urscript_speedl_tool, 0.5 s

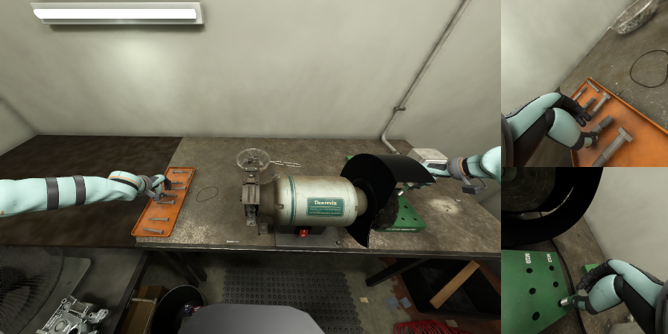R 551 439 380, 2 100 4, -50 -2 87, 11, tips 13 28 104, 18 50 105, 3 54 105. L -332 520 414, 2 100 10, -6 10 -99, 20, tips 13 -24 104, 17 -56 105, 3 -56 105. Base. Head 2 40. Camera 551, 0 68 73, 100 0 0

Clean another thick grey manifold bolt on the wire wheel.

speedl(in_tool([0.000, 0.000, 0.000, 0.00, 0.00, 0.00]), a=5) # right
rq_move(255) # right
set_thumb([0.000, 0.000, 0.000]) # right
set_index([0.000, 0.000, 0.000]) # right
set_middle([0.000, 0.000, 0.000]) # right
speedl(in_tool([-0.001, 0.003, 0.030, 0.01, 0.00, -0.02]), a=5) # left
rq_move(190) # left
set_thumb([0.000, 0.000, 0.000]) # left
set_index([0.000, 0.000, 0.000]) # left
set_middle([0.000, 0.000, 0.000]) # left
set_base([0.000, 0.000, 0.000])
set_head([0.00, 0.00])
